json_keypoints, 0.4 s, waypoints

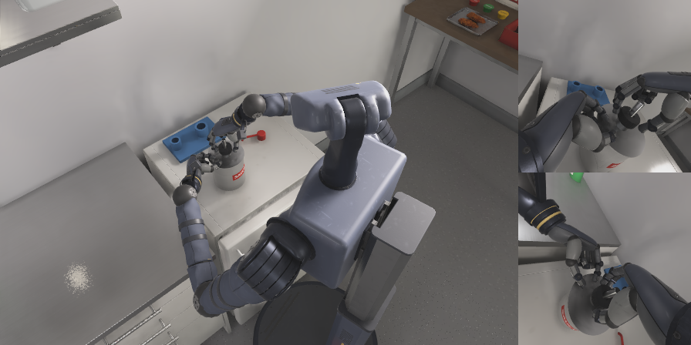R 516 -138 178, 0 1 -100, 90 44 0, 49, tips 14 16 124, 24 79 126, 7 80 125, -10 42 56, -22 41 51. L 529 -91 150, -19 -88 -44, -98 22 -1, 11, tips 19 -26 124, 18 -60 123, 6 -44 72, -10 -41 63, -21 -39 57. Base. Camera -149 509 1220, 39 -48 -79, -80 -60 -3
{"right": {"points": [516.6, -138.5, 298.1, 485.3, -152.8, 178.1, 546.9, -122.7, 178.0], "thumb": [14.0, 15.5, 124.4], "index": [24.2, 78.6, 125.7], "middle": [6.6, 79.7, 125.3], "ring": [-10.4, 42.2, 56.4], "little": [-21.9, 41.3, 51.2]}, "left": {"points": [551.3, 14.3, 203.1, 513.6, -87.6, 149.8, 544.1, -94.3, 150.2], "thumb": [19.4, -25.9, 123.9], "index": [17.5, -60.5, 123.1], "middle": [6.3, -43.7, 71.5], "ring": [-9.6, -40.6, 63.3], "little": [-21.0, -39.3, 57.3]}, "base": [0.0, 0.0, 0.000]}

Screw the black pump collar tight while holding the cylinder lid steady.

{"right": {"points": [519.2, -141.2, 298.0, 509.5, -172.8, 177.6, 529.1, -106.4, 178.5], "thumb": [14.2, 15.4, 124.5], "index": [24.2, 78.7, 125.7], "middle": [6.6, 78.7, 125.5], "ring": [-10.3, 40.4, 63.8], "little": [-21.0, 39.7, 57.2]}, "left": {"points": [552.8, 13.1, 194.2, 510.2, -86.8, 139.6, 549.1, -95.5, 139.6], "thumb": [14.7, -23.2, 124.1], "index": [14.8, -70.5, 125.1], "middle": [6.3, -43.8, 71.7], "ring": [-9.6, -40.7, 63.4], "little": [-20.5, -39.2, 57.2]}}
